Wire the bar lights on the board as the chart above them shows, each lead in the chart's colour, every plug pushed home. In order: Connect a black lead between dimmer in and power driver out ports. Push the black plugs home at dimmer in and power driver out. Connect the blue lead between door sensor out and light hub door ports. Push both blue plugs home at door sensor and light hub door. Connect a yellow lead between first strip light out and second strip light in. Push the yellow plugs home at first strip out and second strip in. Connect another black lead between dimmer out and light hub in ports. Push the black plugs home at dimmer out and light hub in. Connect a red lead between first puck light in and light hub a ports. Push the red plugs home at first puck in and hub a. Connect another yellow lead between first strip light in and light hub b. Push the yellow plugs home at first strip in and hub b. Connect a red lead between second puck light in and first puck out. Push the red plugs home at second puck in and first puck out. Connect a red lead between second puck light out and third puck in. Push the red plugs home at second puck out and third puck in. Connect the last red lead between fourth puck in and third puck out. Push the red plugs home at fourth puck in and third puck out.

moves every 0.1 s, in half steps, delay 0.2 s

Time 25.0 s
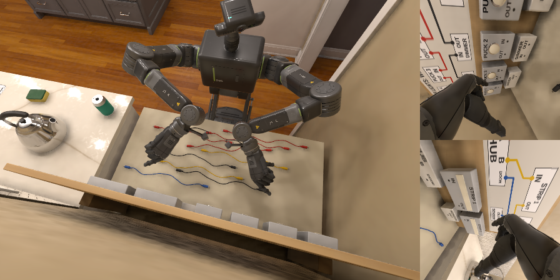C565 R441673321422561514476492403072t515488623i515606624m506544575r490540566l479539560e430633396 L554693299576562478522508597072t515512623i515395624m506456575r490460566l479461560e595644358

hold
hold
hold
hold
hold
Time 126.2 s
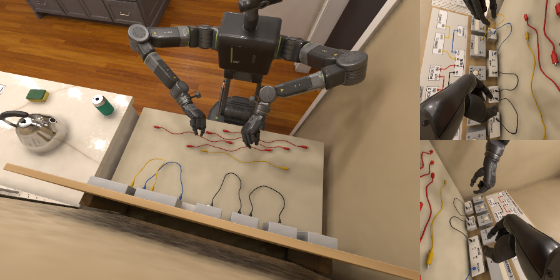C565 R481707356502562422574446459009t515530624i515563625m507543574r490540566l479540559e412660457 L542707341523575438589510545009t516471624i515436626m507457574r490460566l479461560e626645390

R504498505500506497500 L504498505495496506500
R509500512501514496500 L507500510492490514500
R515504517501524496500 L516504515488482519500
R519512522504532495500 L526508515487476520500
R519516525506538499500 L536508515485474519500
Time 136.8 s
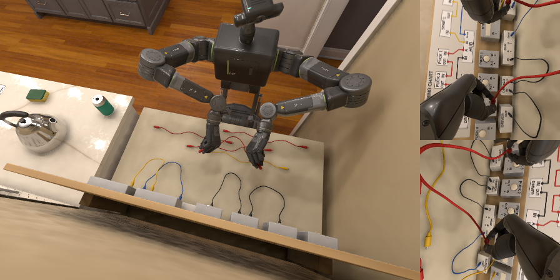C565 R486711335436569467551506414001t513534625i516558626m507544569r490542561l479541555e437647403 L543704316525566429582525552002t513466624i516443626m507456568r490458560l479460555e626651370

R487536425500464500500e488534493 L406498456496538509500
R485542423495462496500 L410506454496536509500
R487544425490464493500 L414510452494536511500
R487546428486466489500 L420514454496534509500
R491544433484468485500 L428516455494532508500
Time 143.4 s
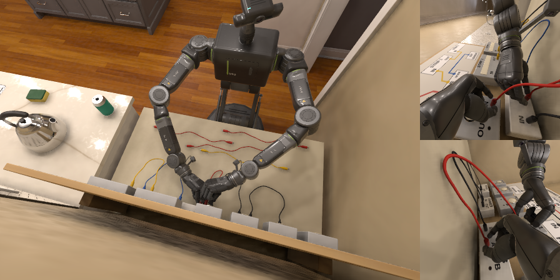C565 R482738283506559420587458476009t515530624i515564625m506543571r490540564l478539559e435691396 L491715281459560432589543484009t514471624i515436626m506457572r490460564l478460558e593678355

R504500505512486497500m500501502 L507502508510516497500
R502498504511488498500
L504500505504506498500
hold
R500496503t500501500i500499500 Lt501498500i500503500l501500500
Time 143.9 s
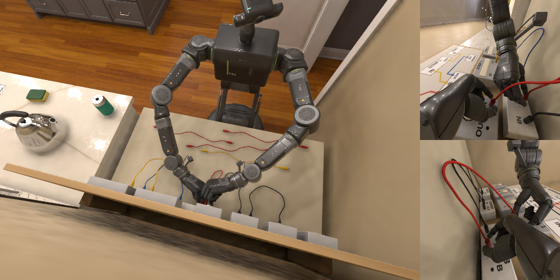C565 R483739284513564424588458479009t515530624i515564625m506544574r490540566l478539559e438687394 L491716282455564438588542479009t514471624i515436626m506456574r490460566l478461560e592676355

Rt500504500i500495500 Lt501495500i501506500
Lt500495500i500507500
Rt500504500i500495500 Lt500495500i501507500
Rt500499500i500495500 Lt500499500i500503499
Ri500495500 Lt502486495i503515494m500500499r500500499l500500499
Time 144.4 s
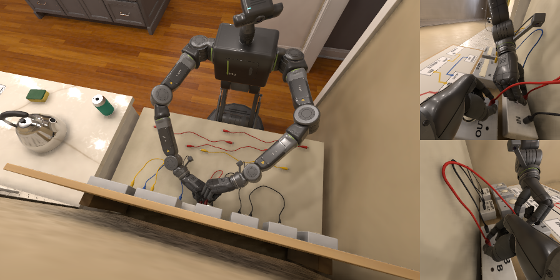C565 R483739284513564425588458479004t515533624i516560625m506544574r490540566l478539559e438687393 L491716282455564438588542479003t515467625i516441626m506456574r490460566l479461560e591675355

Rt501512496i502488495m500500499r500500499 Lt504469486i506530484m500500497r500500497l500500497
Rt504531488i505474487m500500497r500500497l501500498 Lt506457475i509541473
Rt506544476i508464476 Lm500500497r500500497l501500497
R500496503t507543475i509463475m500500497r500500497l501500497 L502496501i509541473m500500497r500500497l501499498
R499496502i509462475m500500497r500500497 L501494498i510542472m500500497l501499498
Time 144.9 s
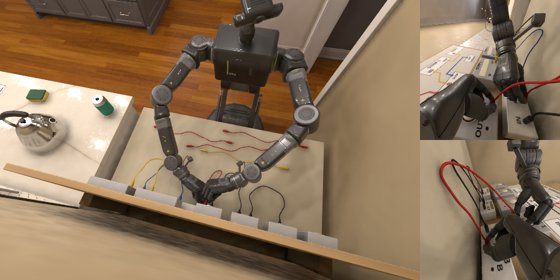C565 R483739284512564425588458479001t515534624i516556625m506544572r490540564l479539558e438687393 L491716282455564438588542479000t515464624i516443625m506456571r490460563l479461557e591675355

R497496498t507541476m500500497r500500497l500500498 L502492494t507460477m500500497r500500497l500500498
R494496491t507540477i509461474m500500497r500500497l500500498 L502494487
R491498486t506536481i508463477m500500497r500500497l500501498 L503496482t506461477m500500497r500499497l500500498
R489498482t506539477i509460473m500500497l500501498 L504500478
R487500480t505540477m500500497r500501498l500501498 L504500475
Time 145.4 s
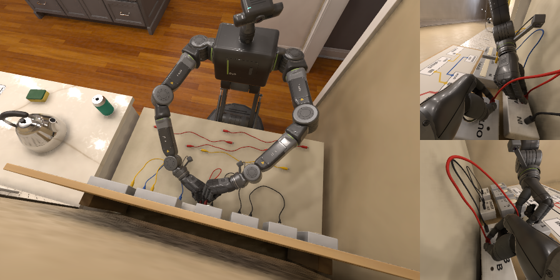C565 R482739284513564425588458479000t515537623i516557625m507544568r490540560l479539555e439687393 L491715282454564439588542478000t516463623i516442626m506456567r490460559l479460554e590675355

R487500480m500500497r500501498l500501498 L505500474i510543471m500500497r500499498l500499499
R488500483l500501498 L504500478
L506498479
R488498486t504539478m500501499r499501499l500501499 Lt503462478m500499499r499499499l500499499
hold
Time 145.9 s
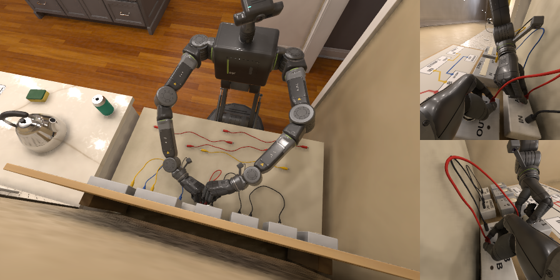C565 R482739282514565425588458480000t517537623i517557625m507544564r490541557l478541552e443688391 L491715280454565439588542478000t517462623i516442626m506456563r490458556l478459552e587677355

R495498494 L503498490
R502498504t503534482i507464479r500501500 L500498503t502467483i508539477r500499500
R502496507t501515495i502484494 L501498506t501485494i503518493
Rt501500500i500501500r500499500 Lt501500500i500499500r500501500
R502496504t501499500r500499500 Lt501501500r500501500
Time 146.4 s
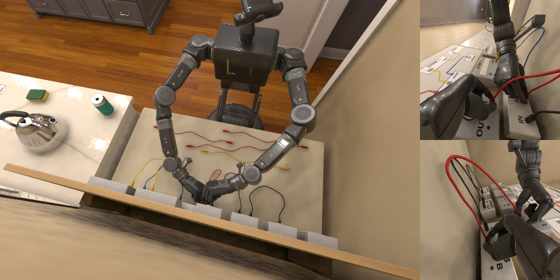C565 R482739282513564425588458479000t516536623i516557625m507545563r490542556l478542551e441688392 L491715280455564439588542479000t516463623i516442626m506455562r490457556l478458551e588676355

Rt501499500i500502500 Li499498500
Rt501499499i500502499 Lt501501500i500499500
Rt501497499i500503499 Lt500504500i499496500m500500501l500500501
Ri500503500 Lt499506500i499496499m500502504r500501502
Rt500498500i500501501 Li499498499m500503505r500501506l501502505
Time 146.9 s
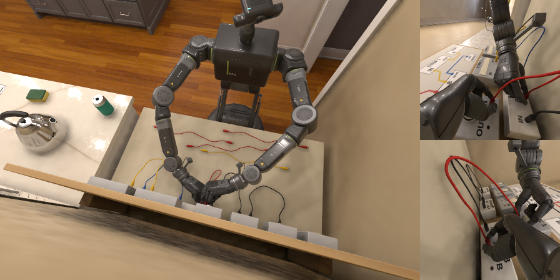C565 R482739282512564425588458479004t517533623i516560625m507545563r490541556l478542551e440687392 L491715280455564438588542479004t517465624i516438626m506455562r490458556l478458551e589676355

Rt499499501i499501501m500498504r500498503l500499501 Lt499502501m500500505r500501505l501501503
Rt498499501m500499507r500499506l501497503 Lt499500501m500500504l501502505
Ri499501500m500499505l501498506 Lr500500502l500501504
Rr500500503l500499504 Lm500500502r500500502
Rm500500502r500500502l500500502 Lm500500502r500500502
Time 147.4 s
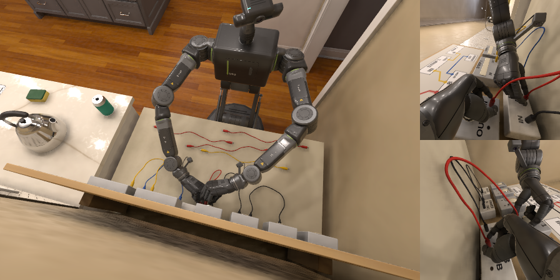C565 R482739283512564424588458479008t516530624i516563626m507544568r490540560l478540553e440687393 L491715280455564438588542479009t516470624i515436625m507457569r490459561l478461556e589676355

Rr500500502l500500502 Lm500500502r500500502l501500501
Rm500500502r500500502 Lm500500502r500500502l501500501
R500496503m499500502r500500502 L501496506500500503500m500500502r500500502
R500492507502502504500m499500502r500500502l500500502 L500492507501498506500m500500502
R498484513504506508500m500500502 L499484512502492507500
R496470525506514512500m500500502l501500501 L497474523504484508500m499499502
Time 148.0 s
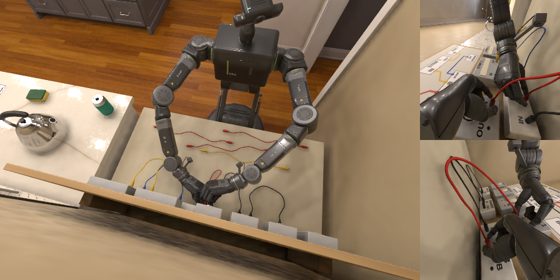C565 R482739283512564425588458479009t515530624i515564626m506543571r490540565l478540558e440687393 L491715281454564438588543479009t515470625i515436625m507457572r490460565l479461560e590676355

R494460538508522516500m500500502 L502464534505478506500
R494450551509528517500 L507458543505472506500
R492448560512532514500 L522456544505468504500
R496450565512534511500 L536464545504464501500
R498454569510536510500 L553472540505464496500e535448514
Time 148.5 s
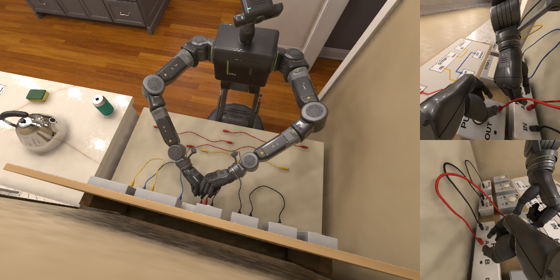C565 R480731291492569428587470461008t515530624i515564626m506543574r490540566l479540559e432675398 L492708287462564433587548496009t515470625i515436625m506456574r490460566l479461560e597672356

R502460570510536510500 L565480537505464494500e535448517
R503464572510538507500 L577486534503464492500e538450519
R507470573510538507500 L587496534504462491500
R508476572508538506500 L597502531504462491500
R512480567506536505500e516470495 L599508528506464489500e544476521
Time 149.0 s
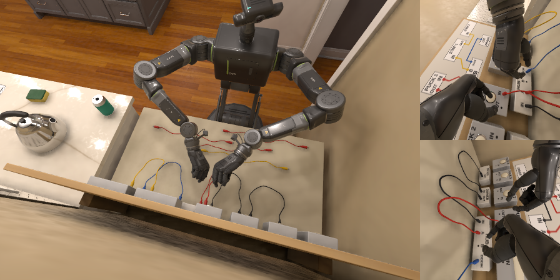C565 R479721309466574441572480434008t515530624i515564626m506543574r490540566l479540559e425664406 L508703297486567427586545525009t515470625i515436625m506456574r490460566l479461560e607661359

R513488565508536503500e523470490 L602514525506464489500e543482520
R513494562508536503500 L602520525507466488500e540484520
R514498558505534504500 L602526525507466488500e537492518
R512504554505534504500 L600530524507468488500e535498517
R514508551505534504500 L597534521508468489500e532504514
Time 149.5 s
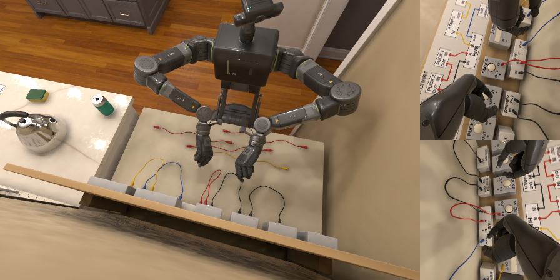C565 R481717326448575459549487414008t515530624i515564626m506543574r490540566l479540559e428658405 L534706304514570430577537552009t515470625i515436625m506456574r490460566l479461560e619655365

R514514548504534505500 L596536523508468489500e530508513
R513520545502534504500 L595542524508468489500e524510511
R512526544502534504500 L592546527507466488500
R513532542502534504500 L588552529508466489500e523534503
R512536537504536505500 L581556532510464487500e518542496
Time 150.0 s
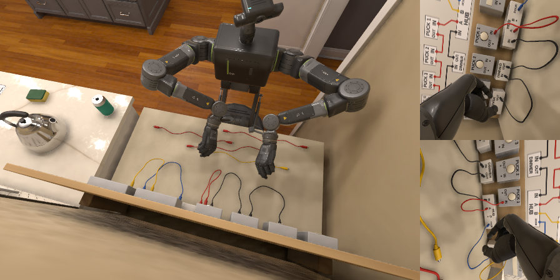C565 R483721339437574477523490403008t515530624i515564626m506543574r490540566l479540559e437656399 L559716310538572442562526574009t515470625i515436625m506456574r490460566l479461560e628656369

R510544533504536505500 L576562535510464487500e508538493
R508552526502536507500 L567568538510464487500e494530488
R504554521501534506500 L551566539510466490500
R505548514501530506500 L534556538509470492500
R501544508502524504500 L522548534508476493500
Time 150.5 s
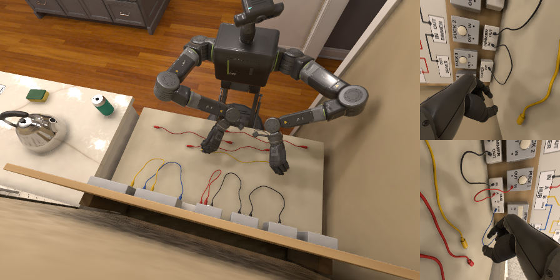C565 R486732348430571499493492401008t515530624i515564626m506543574r490540566l479540559e450664389 L580732319560571463539514591009t515470625i515436625m506456574r490460566l479461560e632665368

R500532503500518503500 L511534526505482494500
R499520502499512502500 L505520516504488495500
R499510502 L500508510
hold
R500498503500500500500
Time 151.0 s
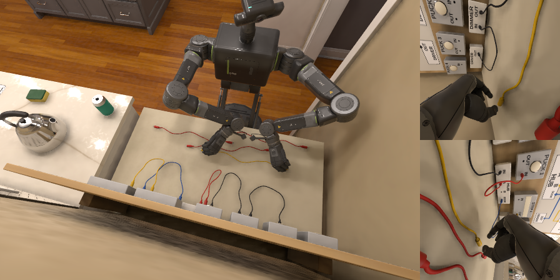C565 R486741349429569512476492403008t515530624i515564626m506543574r490540566l479540559e457673385 L585741326568570478524508597009t515470625i515436625m506456574r490460566l479461560e627671364

hold
hold
hold
R496498502
R493498502 L497498500
hold
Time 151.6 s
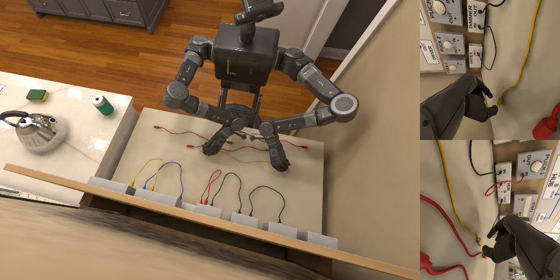C565 R486741349429569512476492403008t515530624i515564626m506543574r490540566l479540559e458673385 L585742326568570478523508597009t515470625i515436625m506456574r490460566l479461560e627671364

hold
hold
R503512500504500511500 L499508502497498488500
R506526499505498519500 L497518500494496478500e451512475
R504532501504498518500e540520487 L496526499496496482500e454514478
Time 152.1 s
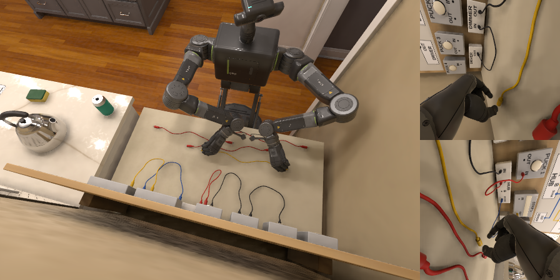C565 R486741349429569512476492403008t515530624i515564626m506543574r490540566l479540559e457673385 L584742326569569478523508597009t515470625i515436625m506456574r490460566l479461560e626671364

R499526502 L497524500
R499516502 L500516503498500499500
R499512504 L501512506
Rt502499501
Lt502502500
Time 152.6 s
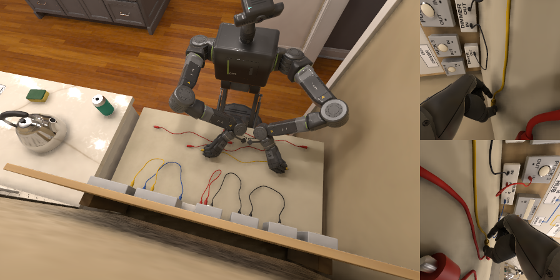C565 R486747349422561513477492403007t513531624i515564626m506543574r490540566l479540559e464677383 L584747325576561477522508597008t514469624i515436625m506456574r490460566l479461560e619674360

Rt504497502 L500502500t504503500
Rt504500501i500497500 Lt503499500i500502500
Rt504504501i501495500 Lt503497501i500504501
Rt504505500i501494500 Li500504500
Rt503506500i501493500 Lt503496501i500506500
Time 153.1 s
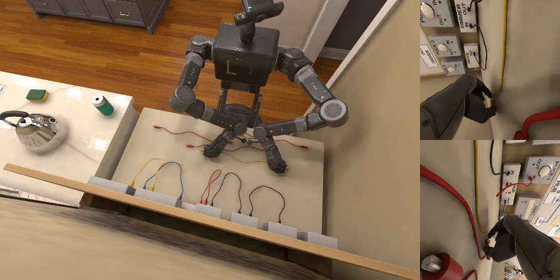C565 R486747349422561513477492403006t512532624i515563626m506543574r490540566l479540559e464678383 L584747326576561477522508597007t512469624i515436625m506456574r490460566l479461560e619675360

Rt503507499i501492499 Lt503494500i501507500
Rt503506500i501491499 Lt503493500
Rt503503499i501493498 Li501507499
R498502503t503505498i501491497m500500498r500501498l500500498 L500498503t503494498i501507497m500500499r500500499l500500499
R498496503501498498500m500500497r500500497 L500492503500502500500i501508497m501500497r500500498l500500498
